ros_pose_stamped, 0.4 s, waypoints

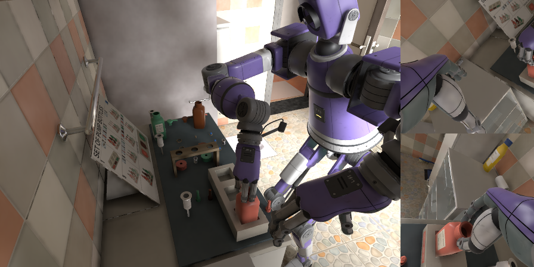R 464 177 976, 1 -1 -100, 62 78 0, 27, tips 15 24 124, 24 65 125, 6 66 125, -10 43 56. L 492 393 1123, 0 0 -100, -89 46 0, 96, tips 15 12 123, 21 -106 124, 4 -106 125, -13 -107 122. Base. Camera 744 548 1497, -30 -76 -57, -92 40 -5
right_pose: {position: {x: 0.4637, y: 0.1774, z: 0.9759}, orientation: {x: 0.331, y: 0.944, z: -0.001, w: 0.007}}
right_gripper: {position: 0.0271}
right_thumb: {thumb_x: 0.0147, thumb_y: 0.0236, thumb_z: 0.1242}
right_index: {index_x: 0.0238, index_y: 0.0654, index_z: 0.1250}
right_middle: {middle_x: 0.0060, middle_y: 0.0658, middle_z: 0.1248}
right_ring: {ring_x: -0.0101, ring_y: 0.0429, ring_z: 0.0555}
left_pose: {position: {x: 0.4918, y: 0.3934, z: 1.1235}, orientation: {x: 0.519, y: -0.855, z: -0.002, w: 0.000}}
left_gripper: {position: 0.0960}
left_thumb: {thumb_x: 0.0150, thumb_y: 0.0120, thumb_z: 0.1231}
left_index: {index_x: 0.0211, index_y: -0.1057, index_z: 0.1242}
left_middle: {middle_x: 0.0040, middle_y: -0.1062, middle_z: 0.1253}
left_ring: {ring_x: -0.0125, ring_y: -0.1069, ring_z: 0.1215}
base: {forward: 0.0000, left: 0.0000, turn_left: 0.000}

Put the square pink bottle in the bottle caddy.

right_pose: {position: {x: 0.4637, y: 0.1772, z: 0.9757}, orientation: {x: 0.331, y: 0.944, z: -0.001, w: 0.007}}
right_gripper: {position: 0.0322}
right_thumb: {thumb_x: 0.0147, thumb_y: 0.0205, thumb_z: 0.1243}
right_index: {index_x: 0.0240, index_y: 0.0684, index_z: 0.1251}
right_middle: {middle_x: 0.0056, middle_y: 0.0687, middle_z: 0.1250}
right_ring: {ring_x: -0.0101, ring_y: 0.0425, ring_z: 0.0559}
left_pose: {position: {x: 0.4918, y: 0.3934, z: 1.1235}, orientation: {x: 0.524, y: -0.852, z: -0.001, w: 0.000}}
base: {forward: 0.0001, left: 0.0000, turn_left: 0.000}
